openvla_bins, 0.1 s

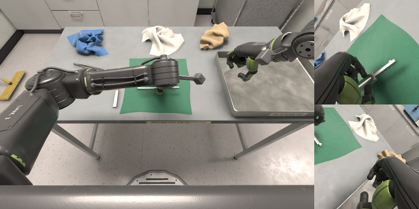R 265 -108 518, 0 52 86, -42 -78 47, 16, tips 17 25 106, 17 69 108, 6 43 74, -10 41 66, -21 40 59. L 6 -64 596, -15 51 84, 0 85 -52, 7, tips 17 -31 107, 18 -62 108, 6 -45 63, -10 -43 56, -22 -42 51. Base. Head 0 58. Camera 1325, 0 -53 -85

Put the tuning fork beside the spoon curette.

128 128 128 128 128 128 44 128 128 128 128 128 128 128 128 128 128 128 128 128 128 128 127 129 131 128 128 128 0 128 128 128 128 128 128 128 128 128 128 128 128 128 128 128 128 128 128 128 128
